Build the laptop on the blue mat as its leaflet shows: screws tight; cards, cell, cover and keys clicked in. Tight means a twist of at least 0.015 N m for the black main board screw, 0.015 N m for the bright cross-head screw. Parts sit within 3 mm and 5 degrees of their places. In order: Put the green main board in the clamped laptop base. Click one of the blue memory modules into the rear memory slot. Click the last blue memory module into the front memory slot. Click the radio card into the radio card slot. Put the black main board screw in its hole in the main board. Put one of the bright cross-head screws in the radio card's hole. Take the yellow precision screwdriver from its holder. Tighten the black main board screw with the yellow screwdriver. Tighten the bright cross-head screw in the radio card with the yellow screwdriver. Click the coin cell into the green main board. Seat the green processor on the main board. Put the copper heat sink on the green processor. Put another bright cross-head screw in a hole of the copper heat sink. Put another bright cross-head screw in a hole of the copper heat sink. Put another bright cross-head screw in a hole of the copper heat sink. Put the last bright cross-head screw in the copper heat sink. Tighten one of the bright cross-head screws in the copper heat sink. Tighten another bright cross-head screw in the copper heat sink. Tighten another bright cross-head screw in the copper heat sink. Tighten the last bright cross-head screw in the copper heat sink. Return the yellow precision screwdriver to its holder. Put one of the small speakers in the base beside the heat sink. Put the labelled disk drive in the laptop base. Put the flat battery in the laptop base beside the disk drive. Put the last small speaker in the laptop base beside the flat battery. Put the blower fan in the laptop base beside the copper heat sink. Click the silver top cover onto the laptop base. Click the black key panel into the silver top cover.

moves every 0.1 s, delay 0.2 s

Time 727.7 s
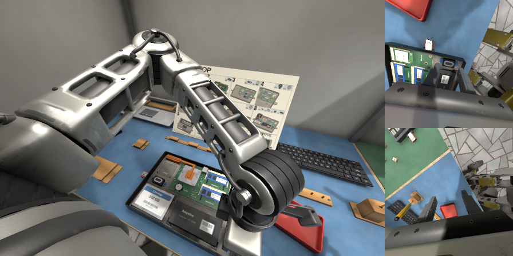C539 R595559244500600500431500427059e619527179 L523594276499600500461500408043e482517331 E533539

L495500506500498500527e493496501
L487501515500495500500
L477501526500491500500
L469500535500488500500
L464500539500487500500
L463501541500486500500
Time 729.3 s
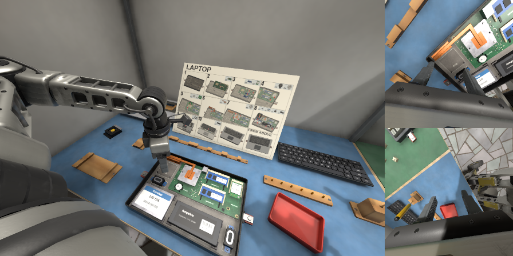C539 R595559244500600500431500427059e619527179 L475595328500600500524500403070e406527320 E533539

L456499534501486501500
L455499533500485501500
L454499532500485501500
L455499532501486500500
L455499532501486500500
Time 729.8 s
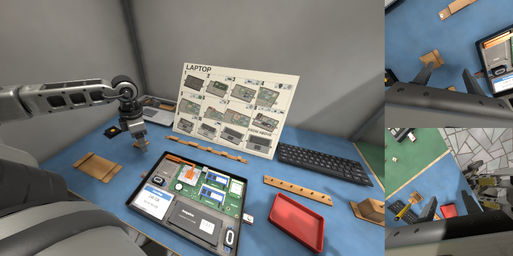C539 R595559244500600500431500427059e619527179 L451595347500600499549499413070e393534305 E533539

L454499532500485501500
L454499532500485501500e501502500
L455499533501486501500e503501503
L458498531501487501500
L463498527501488501500
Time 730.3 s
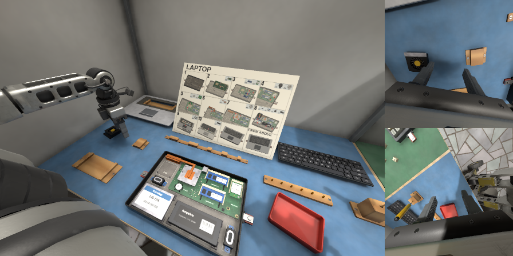C539 R595559244500600500431500427059e619527179 L428594362500600499569499428070e391536301 E533539

L473503520500491501500
L485508513500495500500
L494509506
hold
L500501500501500501500
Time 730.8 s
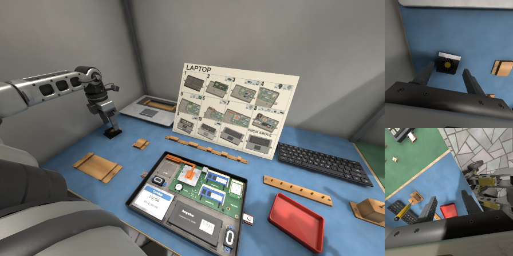C539 R595559244500600500431500427059e619527179 L410596374500600499582499442070e393534305 E533539

hold
hold
hold
L500507500
L499514500
L499515500
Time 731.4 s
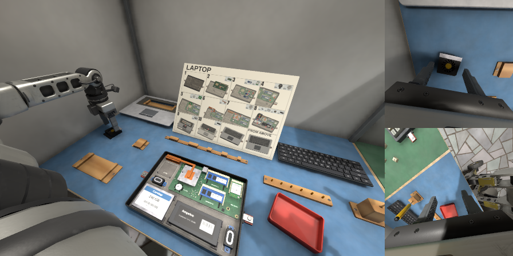C539 R595559244500600500431500427059e619527179 L410597375499600500582500442070e393534305 E533539

L499511500
L499506500
L500502500
hold
hold
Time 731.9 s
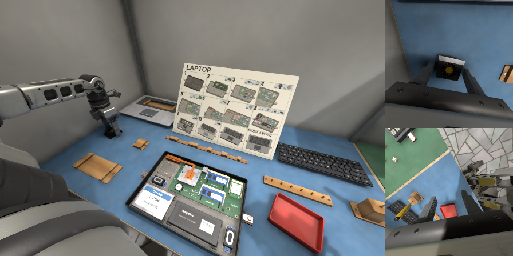C539 R595559244500600500431500427059e619527179 L410603375499600500582500442070e394534306 E533539

hold
L500500500500500500460
L500500500500500500460
L500500500500500500460
L500500500500500499490
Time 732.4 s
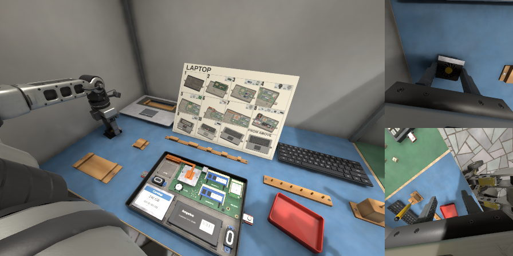C539 R595559244500600500431500427059e619527179 L410603375499600500582500442055e394534306 E533539

L500494500500500500490
L500483499500500500490
L509476494500499500500
L523477485500498500500
L534484477500497500500
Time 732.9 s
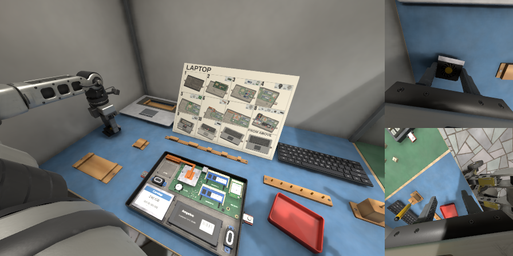C539 R595559244500600500431500427059e619527179 L410598374500600500582500443055e393534305 E533539

L539493472499496500500
L541499471499496500500
L543500471499497499500
L543500470499497499500e502502501
L543500470500496499500e503501505
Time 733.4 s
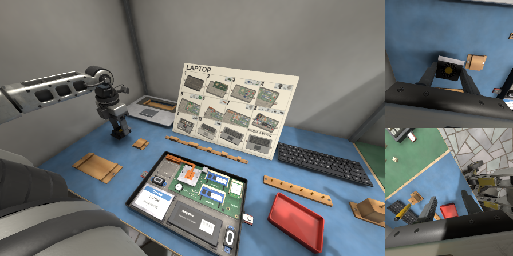C539 R595559244500600500431500427059e619527179 L430593361499600500585501448055e391536301 E533539

L543500470500496500500e505497508
L543500470499497500500
L543500471499497499500
L542500470499496499500
L542500471500496499500
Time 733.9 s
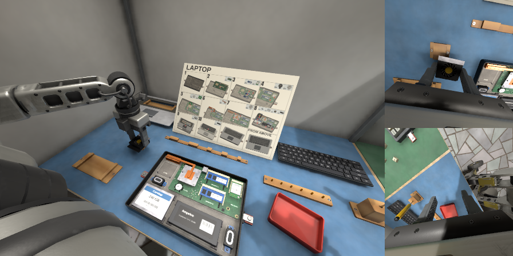C539 R595559244500600500431500427059e619527179 L451592346499600500588501453055e393535304 E533539

L542499471500497500500
L539499473499497500500e527484527
L533500477499497500500e526484524
L524503484500498499500e521489517
L513509490500499499500
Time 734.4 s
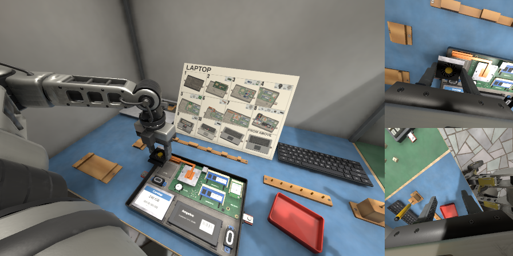C539 R595559244500600500431500427059e619527179 L475592329499600500591501459055e403528317 E533539

L505509496
hold
L500501501
hold
hold
hold
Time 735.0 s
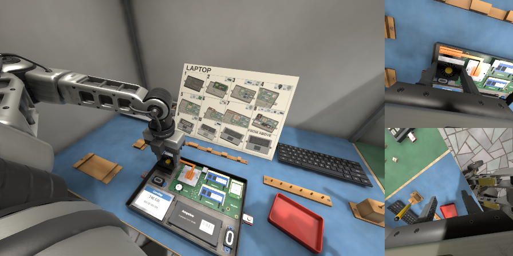C539 R595560244500600500431500427059e619527179 L480596326500600500592500460055e410526322 E533539

L499506500
L499512500
L499513500
L499510501
L499509501
L500508500
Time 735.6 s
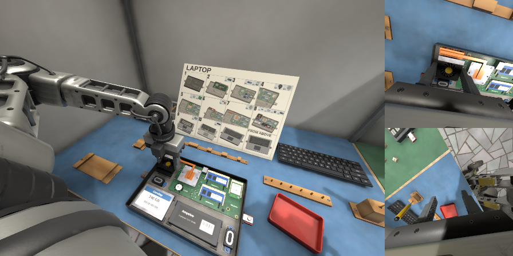C539 R595560244500600500431500427059e619527179 L480600326500600500592500460055e410527323 E533539

L500505500
hold
hold
L501501500500499500510
L501501500500499500505
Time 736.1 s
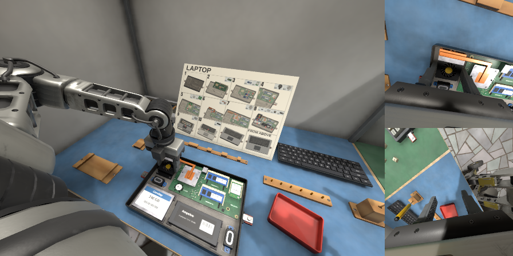C539 R595560244500600500431500427059e619527179 L479603326500600500592500460055e410528323 E533539

hold
L500498500
L500489500
L500481500
L500481500
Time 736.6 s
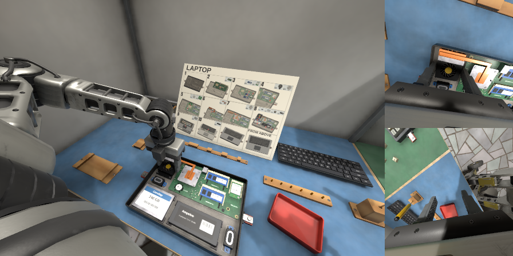C539 R595560244500600500431500427059e619527179 L480602326500600500592500461060e411528323 E533539

L500485500
L500492500
hold
hold
L496500512500507500540
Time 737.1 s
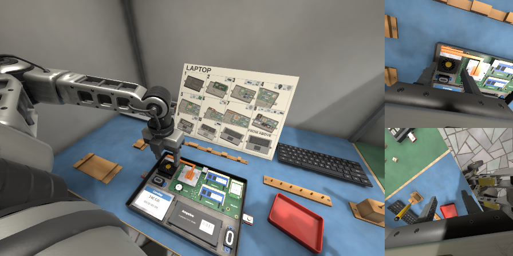C539 R595560244500600500431500427059e619527179 L480595326500600500592500461060e409526322 E533539

L490500525500515500540
L485500537500521500538
L483500545500525500500
L481500549500528500500
L480500550500529500500
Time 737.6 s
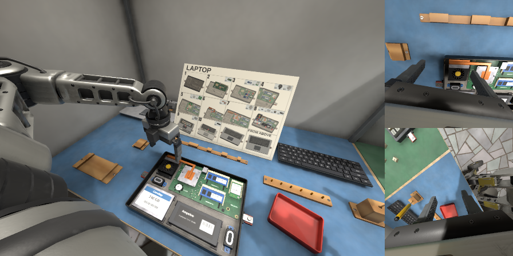C539 R595560244500600500431500427059e619527179 L476595336500600500583500444110e407527320 E533539

L480500550501528500500e506496504
L481500550501528500500
L481499550501529500500
L481500550501529500500
L481500550501529500500
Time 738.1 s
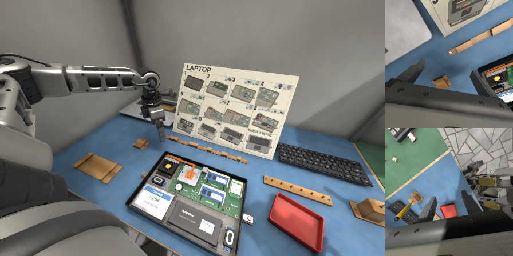C539 R595559244500600500431500427059e619527179 L465594363500600499544499410110e408526321 E533539

L481500550500529500500
L481500550501529500500
L482500549501528500500
L484501543501524501500
L487501536501520501500
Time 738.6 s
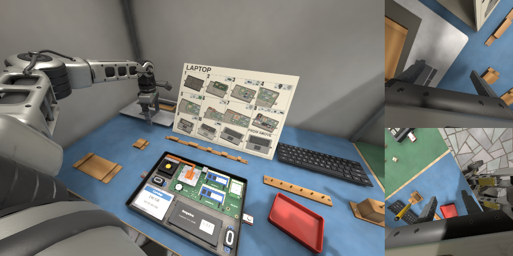C539 R595559244500600500431500427059e619527179 L454594393501600499486499401110e419526329 E533539

L491505523501514500500
L496510511500507500500
L499509505500503501500
hold
L500501500501500500500
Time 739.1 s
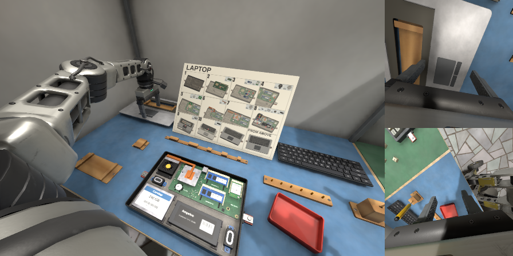C539 R595559244500600500431500427059e619527179 L448596406500600499461500408110e436531336 E533539

hold
hold
hold
L500504499
L500509499
L499509499
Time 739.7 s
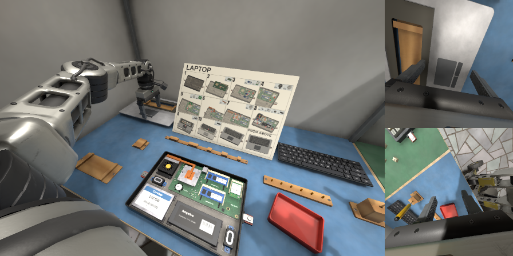C539 R595559244500600500431500427059e619527179 L448597406500600500460500408110e436532336 E533539

L500507500
hold
hold
L500500500
hold
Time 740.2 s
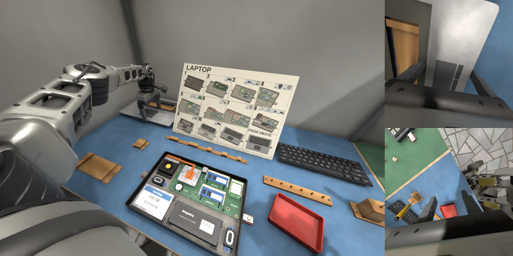C539 R595559244500600500431500427059e619527179 L448601406500600500461500408110e436533336 E533539

hold
L500500500500500500460
L500500500500500500460
L500500500500500500460
L500500500500500500490
L499494498500500500490
L498483495500500500490
L493480487
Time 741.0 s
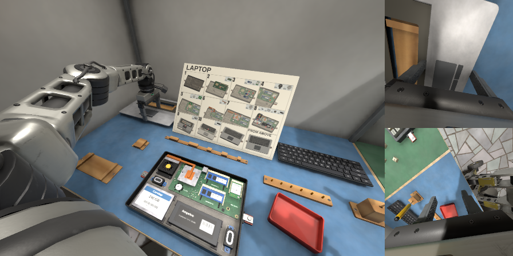C539 R595559244500600500431500427059e619527179 L448601406500600500461500408106e436533336 E533539

L488488474e458484484
L484496464
L482499457
L481500453
L480500451
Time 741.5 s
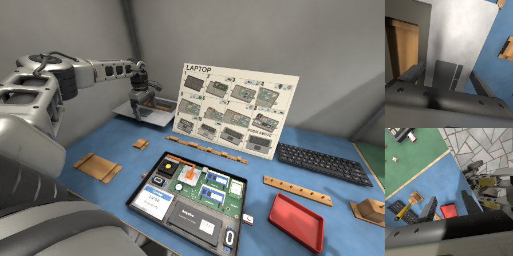C539 R595559244500600500431500427059e619527179 L444595395500600500461500408106e419527329 E533539

L479500450
L478500450
L478500451
L479499451e473522453
L481500450e479523454
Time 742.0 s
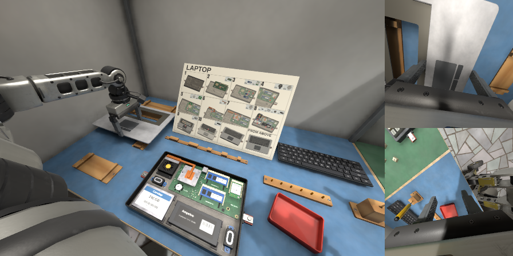C539 R595559244500600500431500427059e619527179 L433595369500600501460500408106e395533308 E533539

L493500451e485519459
L509500453e490512468
L527500461e496503487
L540499471e502498507
L547499477499501500500
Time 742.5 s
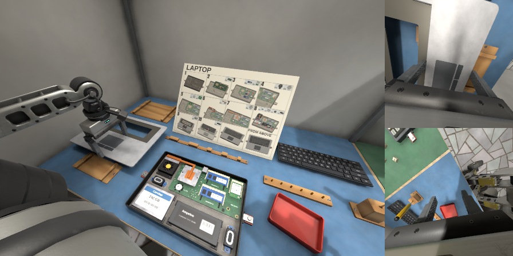C539 R595559244500600500431500427059e619527179 L428595343500600501461501408106e385543285 E533539

L549500479
L549500479499502500500
L550499479500504500500
L550500478500505499500
L550500479500505499500
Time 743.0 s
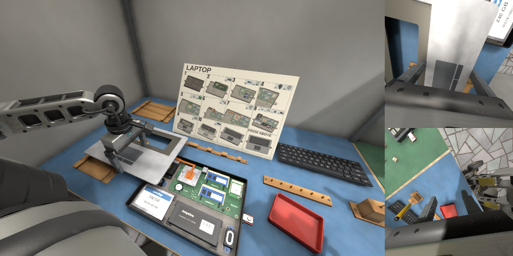C539 R595559244500600500431500427059e619527179 L452595329499600500459500409106e388538296 E533539

L549500479500505500500
L550499479500505500500e551476547
L549499477500505499500e557476541
L548498476500505499500
L547498472500505500500
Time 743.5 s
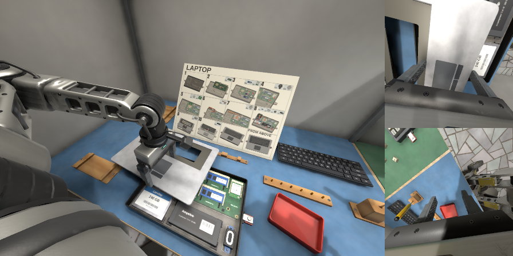C539 R595559244500600500431500427059e619527179 L479595317499600500451500413106e409527322 E533539

L545497470500505500500
L543496467500506499500
L541496466499505499500e565490507
L537497468499504499500
L532496473500504499500
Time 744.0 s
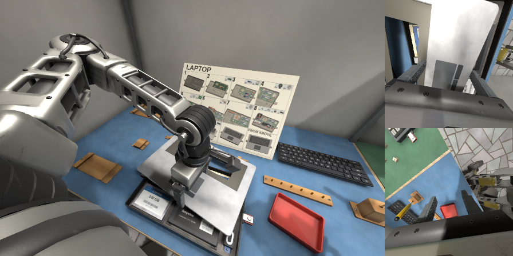C539 R595559244500600500431500427059e619527179 L503594302499600500443500418106e443519336 E533539

L523497480500503499500
L515498487500502500500
L508499493
hold
hold
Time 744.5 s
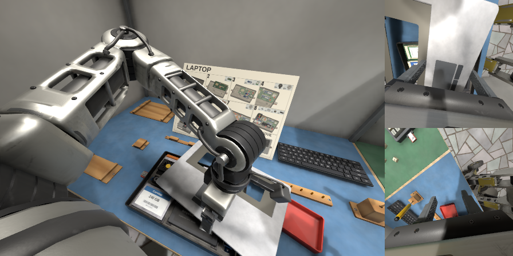C539 R595559244500600500431500427059e619527179 L518593289500600500438500421106e467516335 E533539

hold
B499500504
B498500516
B496500534
R499500501 B493500550
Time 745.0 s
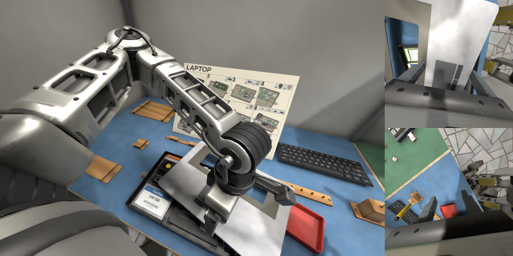C539 R595559244500600500431500427059e619527179 L519593288500600500438500421106e468516335 E533539

B492500559
L499499500 B492499560
R500500501 B493499553
B494500540
B497500523
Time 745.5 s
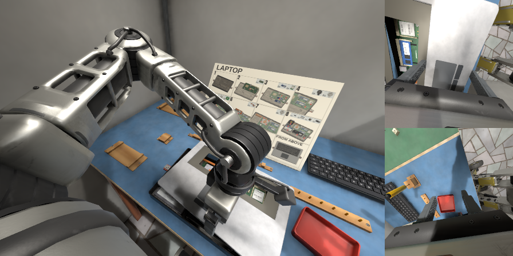C539 R595559244500600500431500427059e620527182 L519592288500600500438500421106e465516334 E533539

R501500499
L501500500
R500500499
hold
hold
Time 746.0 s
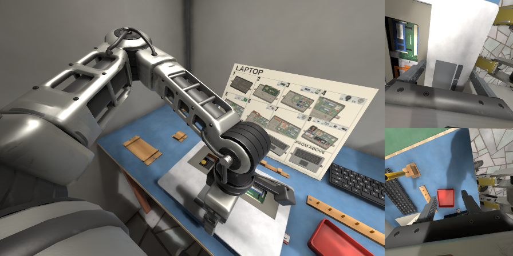C539 R595559244500600500431500427059e619527180 L519592288500600500438500421106e468516335 E533539

hold
L501507500
L501514500501500500500
L501515500
L500510500
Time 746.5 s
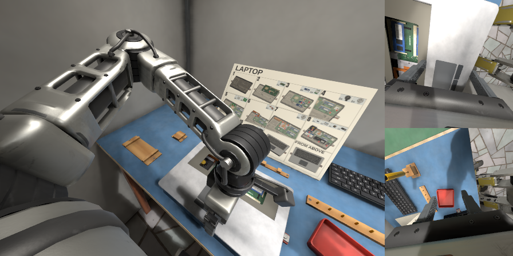C539 R595559244500600500431500427059e619527180 L519594288500600500438500421106e468517335 E533539

L500505500
hold
L500501500500500500500
hold
hold
L500500500
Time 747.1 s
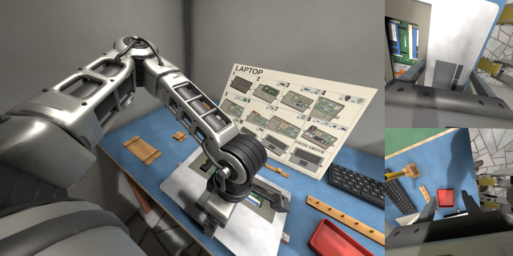C539 R595559244500600500431500427059e619527180 L519598288500600501438500422106e470520335 E533539

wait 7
L500500500500500500510
hold
hold
L500498500
L500494500
L500492501
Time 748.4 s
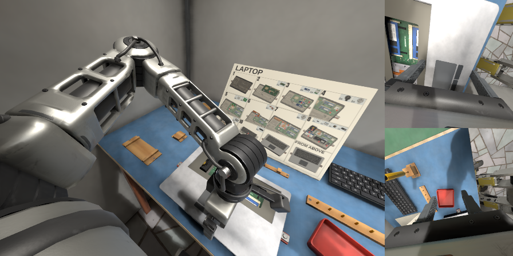C539 R595559244500600500431500427059e619527180 L519598288500600500438500422110e470520335 E533539

L500493501
L500495500
hold
hold
L500500500500500500460
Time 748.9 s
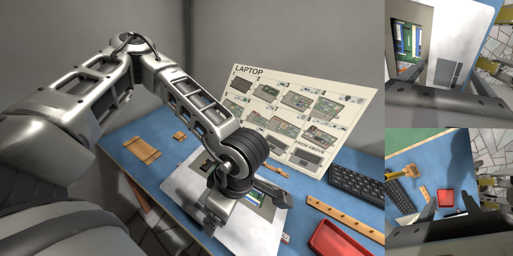C539 R595559244500600500431500427059e619527180 L519595288500600500438500421110e469518335 E533539

L500500500500500500460
L500500500500500500460
L500500500500500500460
L500500500500500500460
L500500500500500500470
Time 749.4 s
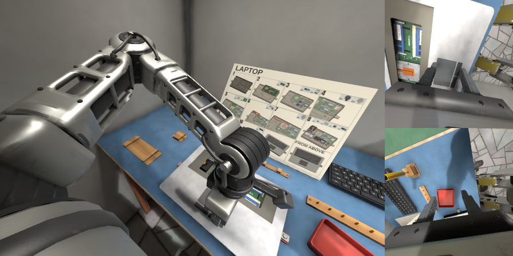C539 R595559244500600500431500427059e619527180 L519595288500600501438500422049e469518335 E533539

hold
hold
hold
L502501508
L504502520
L505503528
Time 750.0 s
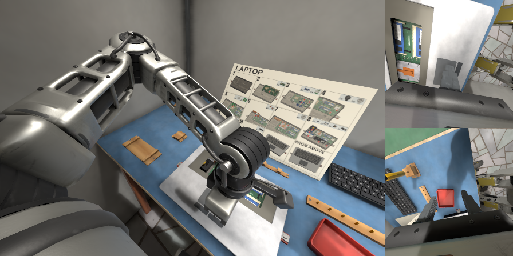C539 R595559244500600500431500427059e619527180 L519595288500600501438500422000e469518335 E533539

L506503530
L505505522
L502508510
L500510502
L500510500
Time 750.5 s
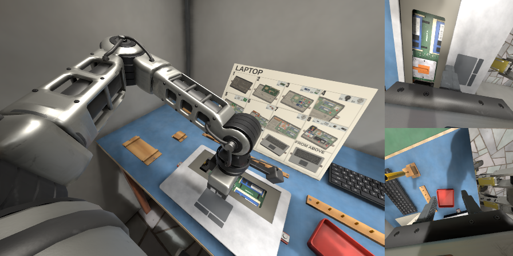C539 R595559244500600500431500427059e619527180 L521596300500600500438500421000e463520337 E533539

L500512500499500500500
hold
L500506500
L500499500
L500493500
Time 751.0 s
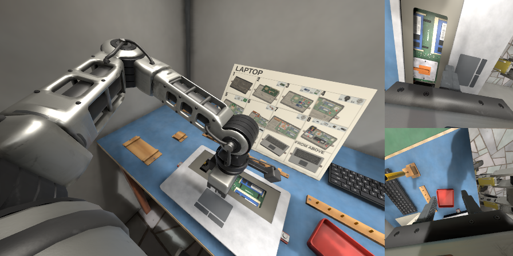C538 R595559244500600500431501427059e619527180 L522598302500600500438500422000e463521337 E533539

L500488500
L500490500
hold
hold
hold
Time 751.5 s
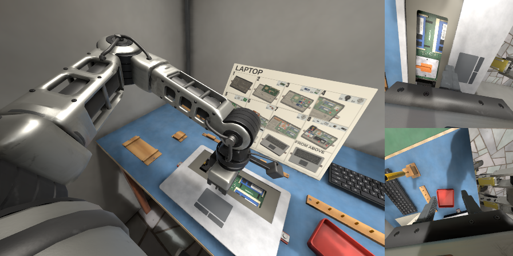C539 R595559244500600500431500427059e619527180 L522594301500600500438500422000e462519337 E533539

E490500
E466500
E433500
E401500
E378500
